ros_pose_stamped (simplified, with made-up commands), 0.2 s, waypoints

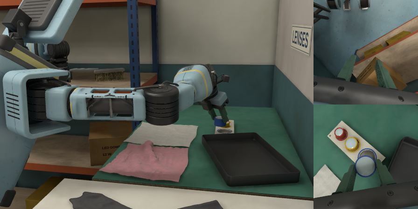R 668 -483 879, 50 -7 -86, -14 -99 0, 45. L 374 117 932, -1 0 -100, 27 96 0, 45. Base. Camera -398 -1089 1245, 73 63 -25, 65 -76 -2
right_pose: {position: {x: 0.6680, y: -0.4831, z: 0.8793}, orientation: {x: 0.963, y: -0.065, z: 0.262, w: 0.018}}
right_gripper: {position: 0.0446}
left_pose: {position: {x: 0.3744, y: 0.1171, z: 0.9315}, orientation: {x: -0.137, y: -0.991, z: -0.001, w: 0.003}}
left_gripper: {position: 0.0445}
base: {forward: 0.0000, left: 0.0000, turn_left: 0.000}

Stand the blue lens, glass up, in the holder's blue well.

right_pose: {position: {x: 0.6901, y: -0.4887, z: 0.8717}, orientation: {x: 0.963, y: -0.066, z: 0.262, w: 0.018}}
right_gripper: {position: 0.0347}
left_pose: {position: {x: 0.3746, y: 0.1171, z: 0.9314}, orientation: {x: -0.137, y: -0.991, z: -0.001, w: 0.003}}
base: {forward: 0.0001, left: 0.0001, turn_left: 0.000}
